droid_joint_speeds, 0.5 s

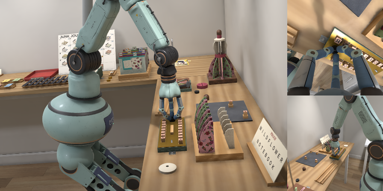R joints 24 22 118 8 31 54, 362 -173 45, 0 0 -100, 10 -100 0, 12, tips 0 -13 146, 13 6 147, -11 10 147. Torso joints 228. Base. Camera 525 -1549 604, -18 93 -31, 98 16 -11

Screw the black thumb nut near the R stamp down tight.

[0.01, 0.00, 0.01, 0.02, -0.02, 0.94, 0.88, 0.000, -0.001, 0.002, -0.002, 0.004, -0.001, -0.003, -0.003, 0.000, 0.000, 0.000, 0.000, 0.000]
